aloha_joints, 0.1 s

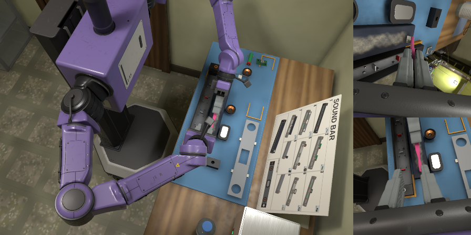R joints 106 71 66 121 114 56 -74, 427 -130 195, 0 72 -69, 100 0 0, 30. L joints 81 48 78 111 102 39 33, 443 5 105, 0 -75 -66, 0 -66 75, 6. Torso joints 702. Base. Camera 486 -544 1160, -16 40 -90, 95 31 -2
[1.413, 0.835, 1.359, 1.931, 1.782, 0.685, 0.573, 0.07, 1.855, 1.233, 1.149, 2.118, 1.983, 0.985, -1.284, 0.32, 0.702, 0.000, 0.000, 0.000]

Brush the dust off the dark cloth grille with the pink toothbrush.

[1.377, 1.002, 1.383, 1.958, 1.863, 0.766, 0.358, 0.00, 1.854, 1.233, 1.150, 2.117, 1.983, 0.985, -1.284, 0.32, 0.702, 0.000, 0.000, 0.000]
